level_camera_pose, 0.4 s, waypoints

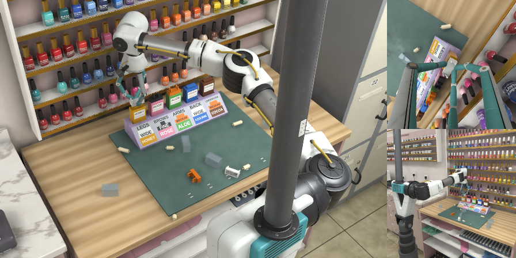R -161 1041 1252, -2 100 2, -53 -2 85, 13, tips 0 -18 196, 4 9 194, -3 10 194. Base. Camera 1192, 2 68 73, 100 -4 0
R460760563498600502447498585013t500500500i500500500m500500500 B500500500

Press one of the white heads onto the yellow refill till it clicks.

R460764563498600502448498585046t500538484i466474478m533474479
